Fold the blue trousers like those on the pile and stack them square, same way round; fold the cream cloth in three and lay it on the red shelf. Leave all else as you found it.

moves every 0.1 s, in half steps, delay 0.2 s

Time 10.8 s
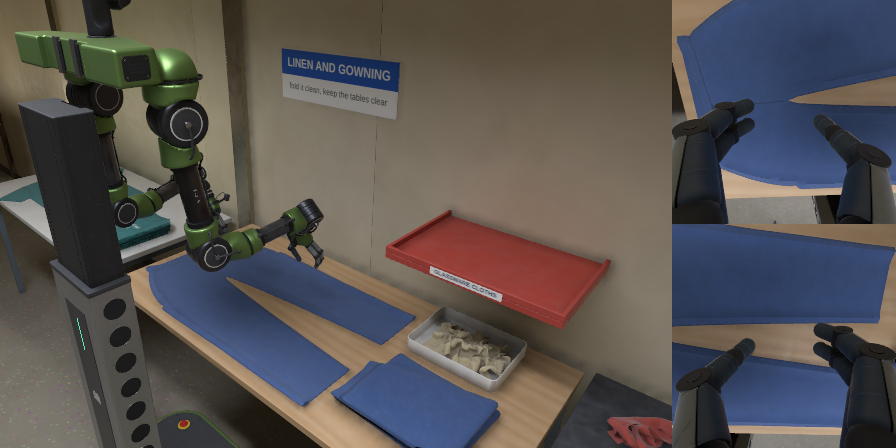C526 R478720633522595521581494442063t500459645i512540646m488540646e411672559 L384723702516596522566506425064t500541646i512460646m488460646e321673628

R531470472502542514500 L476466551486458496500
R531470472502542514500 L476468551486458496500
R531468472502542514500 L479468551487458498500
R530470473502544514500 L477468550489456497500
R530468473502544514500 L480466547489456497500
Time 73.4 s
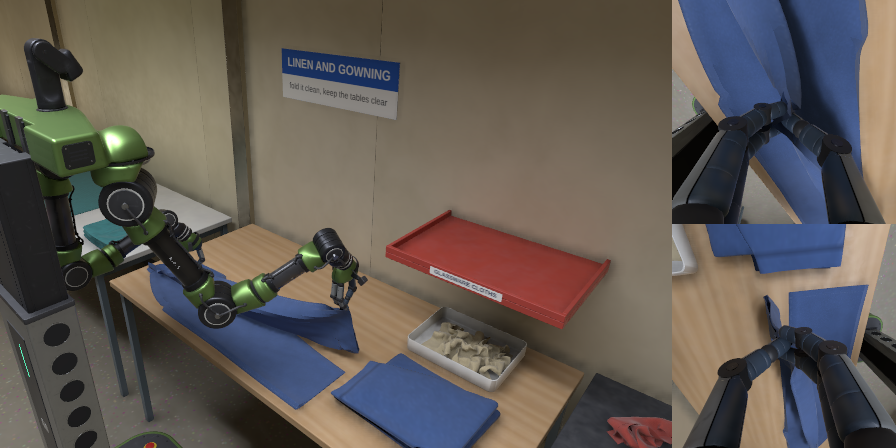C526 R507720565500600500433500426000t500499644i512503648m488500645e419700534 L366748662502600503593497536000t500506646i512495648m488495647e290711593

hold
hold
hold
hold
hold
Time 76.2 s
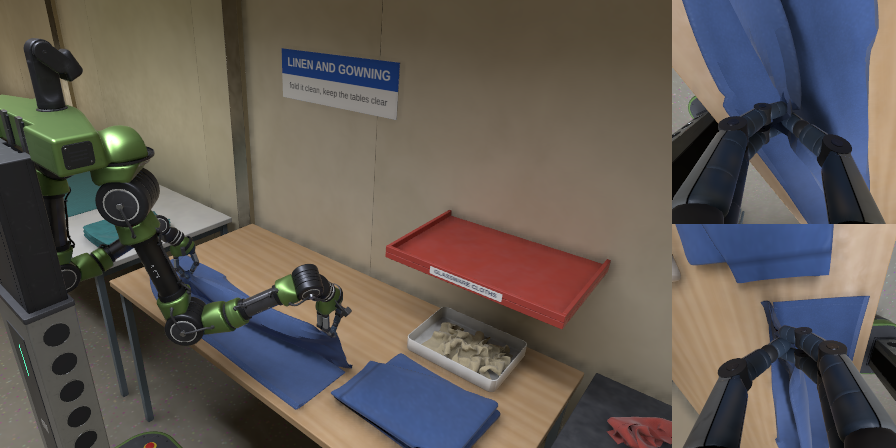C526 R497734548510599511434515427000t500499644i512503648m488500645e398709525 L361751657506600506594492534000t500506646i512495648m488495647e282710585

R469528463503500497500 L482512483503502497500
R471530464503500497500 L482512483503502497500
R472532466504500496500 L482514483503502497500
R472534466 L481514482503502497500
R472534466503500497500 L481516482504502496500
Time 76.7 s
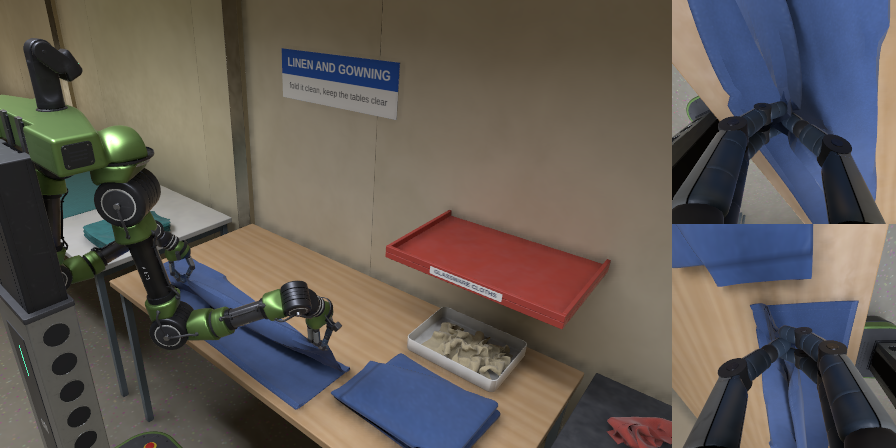C526 R492740541512598514434518427000t500499644i512503648m488500645e389711524 L358753654508599508594490532000t500506646i512495648m488495647e278708581

R472534466503500497500 L481518482
R473536467504500496500 L481518482504502496500
R473536467 L481520482503502497500
R473538467502500496500 L481520482504504496500
R473538470502500496500 L481522482
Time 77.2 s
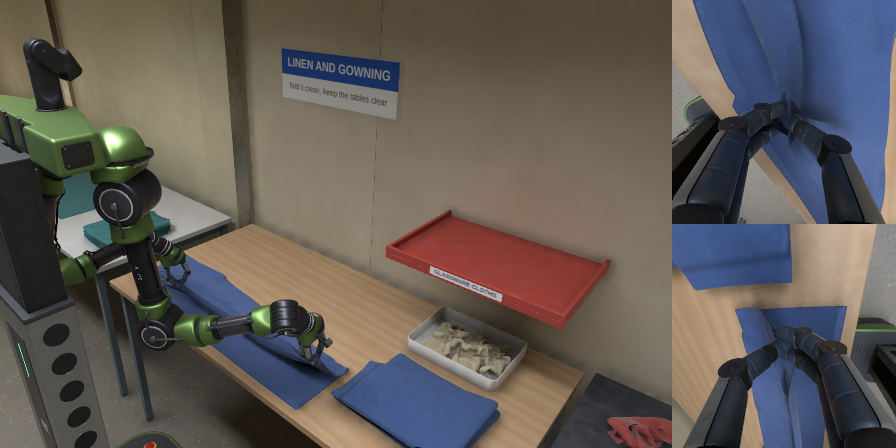C526 R486748534514598517435522427000t500499644i512503648m488500645e382711524 L355757651510599511594487530000t500506646i512495648m488495647e273706575

R473540470504500496500 L482520483503502497500
R475540472504500496500 L482522483504502499500
R476540470504500496500 L484522482
R475540472504500496500 L485522484503502497500
R476540473504500496500 L485524484503502497500
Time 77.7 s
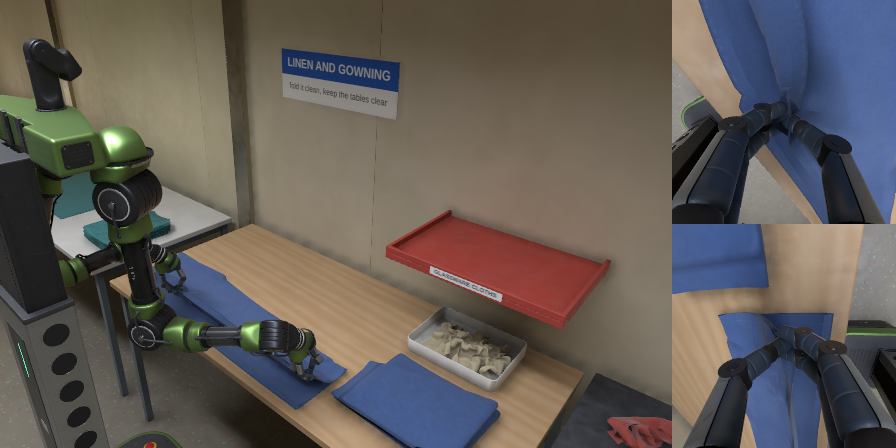C526 R481756528517597519435525428000t500499644i512503648m488500645e376711525 L351762647512598513595485528000t500506646i512495648m488495647e269704571

R477542475504500496500 L485524486
R479540476 L485524486
R481538479503500497500 L486522488501502499500
R485530484502502496500 L489518491
R489524488 L493514493
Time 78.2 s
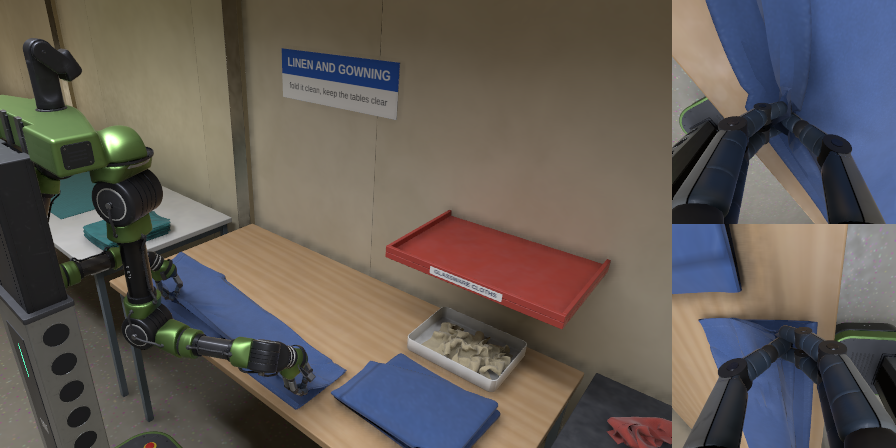C526 R477765523519596522436529429000t500499644i512503648m488500645e373711526 L349767644513598514595483527000t500506646i512495648m488495647e267702568

R493514493 L495508494501500499500
R496506496501500499500
hold
hold
hold
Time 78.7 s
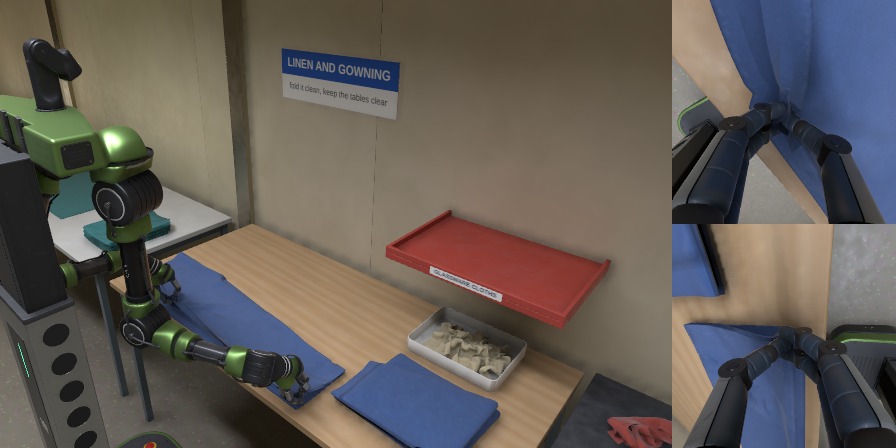C526 R475769521521595523436531430000t500499644i512503648m488500645e372711526 L348769643514598515595482526000t500506646i512495648m488495647e266701567

R500500500 L497502500
R499504499 L497504500
R497508497 L496508498
R497510497 L497508497
R497512497 L497510497
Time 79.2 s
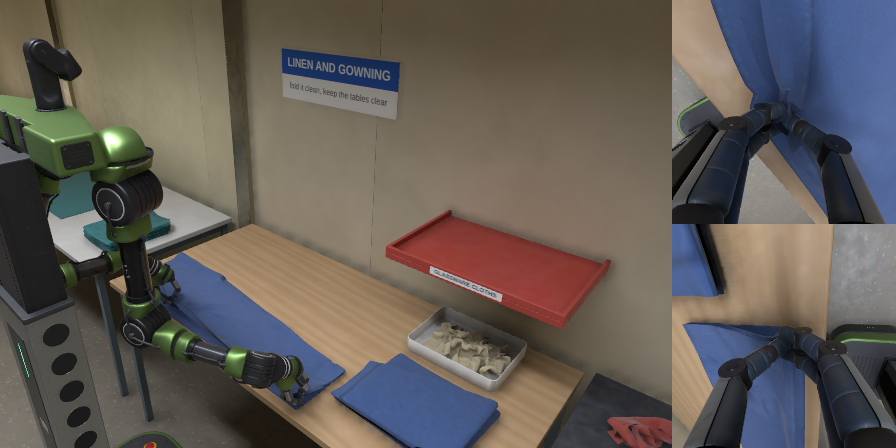C526 R475770521521595523436531430000t500499644i512503648m488500645e372711526 L348770643514598515595482526000t500506646i512495648m488495647e266701567

R497512497 L496512496
R495512497 L495510497
R496508498 L496508498
R496504498 L497504500
R499502499
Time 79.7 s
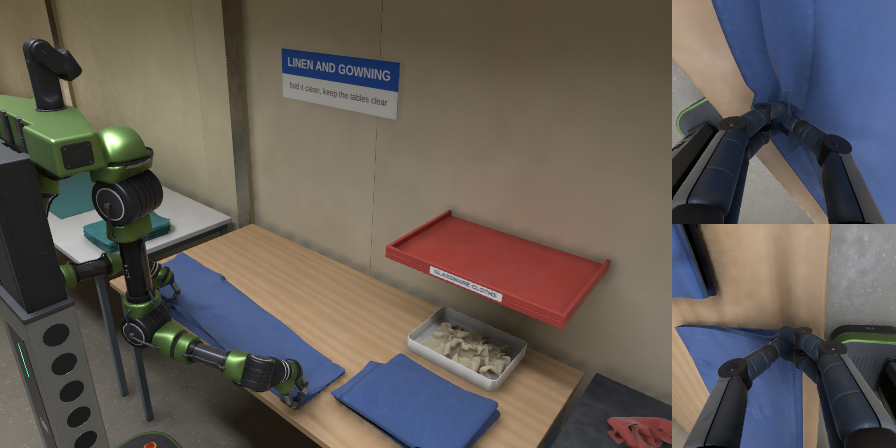C526 R475772520521595523436531430000t500499644i512503648m488500645e373711526 L347772642514598515595482526000t500506646i512495648m488495647e266701567

hold
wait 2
R499498499499500501500t500520487i500480488m500486492 L497500500499500501500t500474484i500521489m500520489
R499496499496500504500t500501497i500499496m500504499 L497498500496500504500t500494494i500503496m500502496
R500494497493500507500t500483501i500517499m500523502 L497498497493500507500t500516499i500486499m500486499
R499492496490500507500t500470502i500522500m500528502 L496496496491500508500t500522500i500480499m500480500
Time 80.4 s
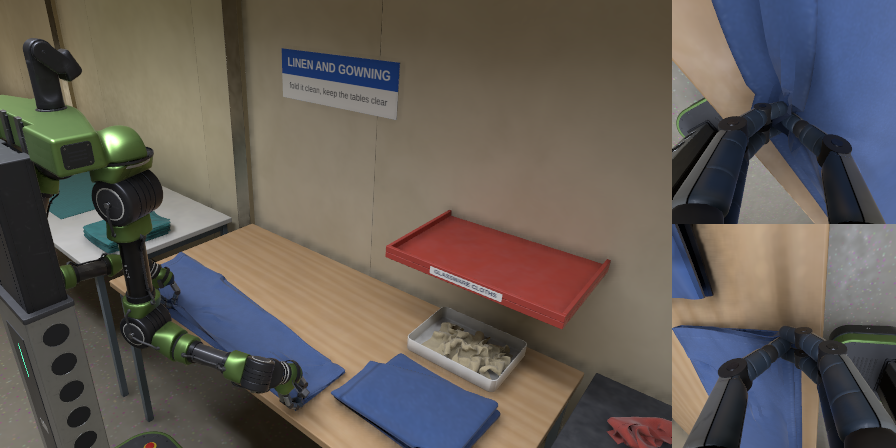C526 R474773520520595523436531429000t500499644i512503648m488501645e373711526 L347772642514598515595483527000t500506646i512495648m488495647e266701567

R497492494488500508500t500468502i500526500m500524502 L493496493490500509500t500528500i500473499m500473500
R493492493488500511500t500481501m500514500 L491494490488500511500t500516500i500482500m500483500
R492492488490500509500t500494500i500509500 L488496487487500512500t500507500i500491500m500492500
R491494487490500509500i500503500 L485496486487498512500
R488496484491500508500t500501500 L482498483487498512500t500499500
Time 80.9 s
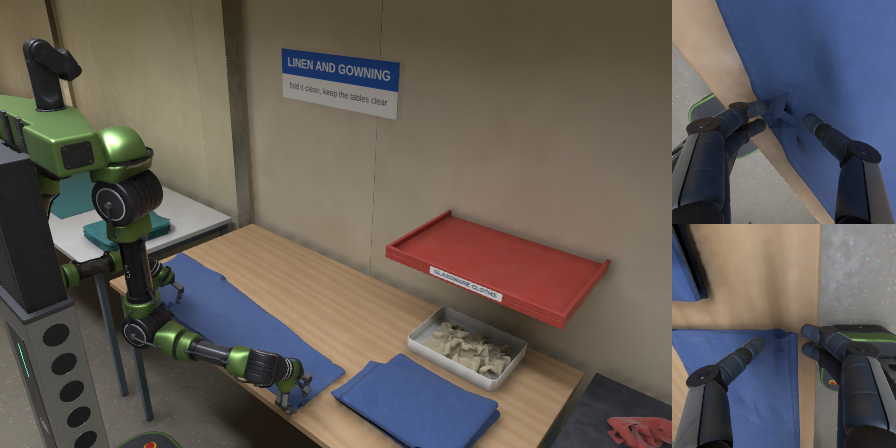C526 R474772519514598516435521427046t500467646i512530646m488529647e374711526 L346772641507599508596491527046t500533645i512469646m488469646e267702569

R485496484491500508500 L480498480487496512500t500499500
R485496484491500508500 L478498479485496513500
R487494485491500508500 L481496479485496513500
R489494488491500508500 L485496484487496512500
R493490493491500508500 L489494491487496512500
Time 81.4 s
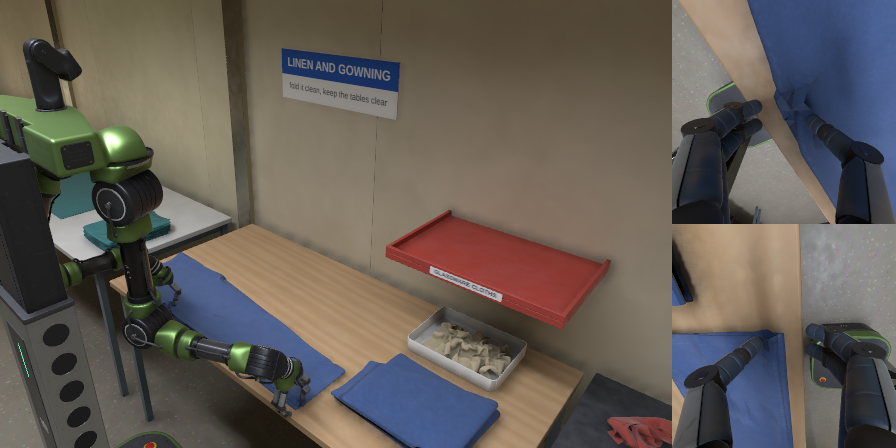C526 R471771515509599509434513426047t500467646i512532647m488531646e374711525 L342771637499600498595502530046t500532645i512469646m488469647e268703570

R496484498493500507500 L490488501490496509500
R497478500494500505500 L490480509491494508500
R499474501496500504500 L488476514493494507500
R500474503496500504500 L486474515495494507500
R501474504 L486474515497496505500
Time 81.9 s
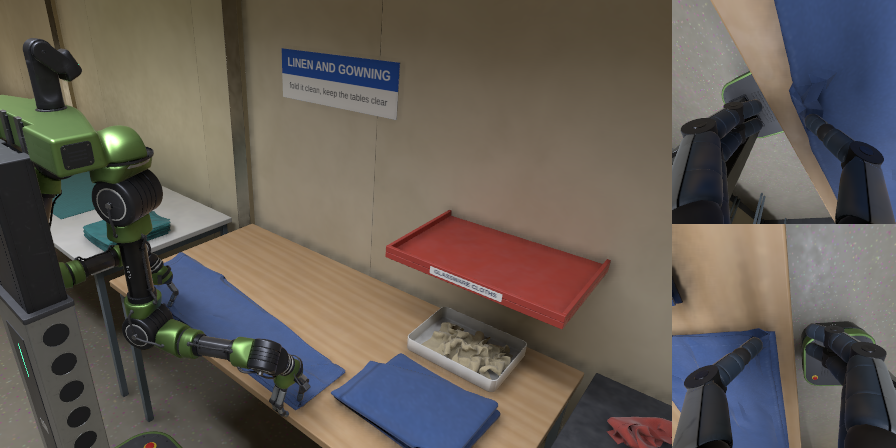C526 R470768514504600504433505426047t500467646i512532647m488531646e374711525 L340769636492599490594511532046t500532645i512469646m488469647e271704572

R501474504497500503500 L488474516498496504500
R500474506 L488474516497496503500
R501472504499500501500 L488474516497496503500
R501472504499500501500 L488474516496496504500
R501474504497500503500 L489474518
